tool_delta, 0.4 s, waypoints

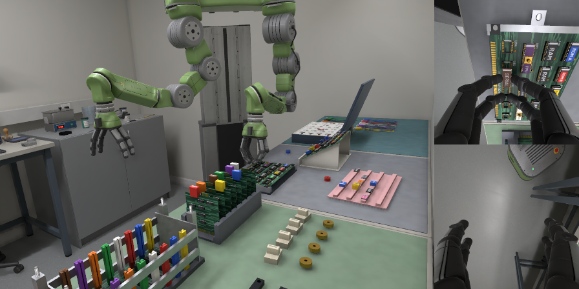R -400 285 1059, 0 100 0, 92 0 -38, 126, tips 18 -74 147, 18 74 147, -18 74 147, -18 -74 147. L 120 369 1123, -8 99 -12, 83 0 -56, 12, tips 18 14 147, 18 -14 147, -18 -9 145, -18 8 144. Base. Camera 425, -2 26 97, 100 6 0

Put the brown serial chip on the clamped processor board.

R500500500500500500500m500500500 L506500510500500499488t500497499i500507498m500501500r500500500 B500500500
